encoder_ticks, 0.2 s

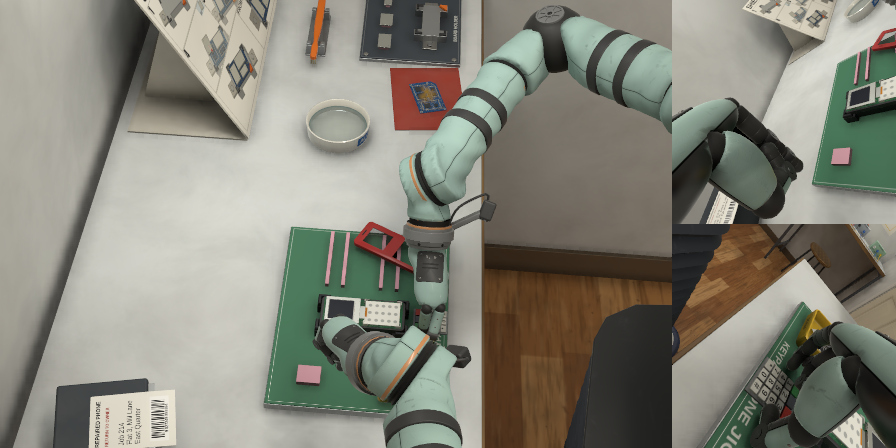R joints 69 58 -71 113 112 -59 -22, 406 -77 14, 0 0 -100, -15 99 0, 25, tips 14 14 91, 13 65 91, 5 36 62. L joints 90 73 -80 127 66 -49 68, 490 104 143, 16 -13 -98, -76 62 -21, 0, tips 18 -37 68, 15 -38 104, 5 -37 63. Torso joints 205. Base. Camera 343 795 1185, 14 -65 -75, -97 -23 1
2835,2704,1245,3335,3320,1381,1800,25,14,14,91,13,65,91,5,36,62,3075,2883,1135,3498,2794,1491,2821,0,18,-37,68,15,-38,104,5,-37,63,205,0,0,2048

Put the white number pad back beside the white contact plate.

2832,2702,1244,3334,3315,1383,1799,25,14,13,91,13,65,91,5,37,61,3075,2883,1135,3498,2793,1491,2822,0,18,-37,68,15,-40,104,5,-37,63,205,0,0,2048
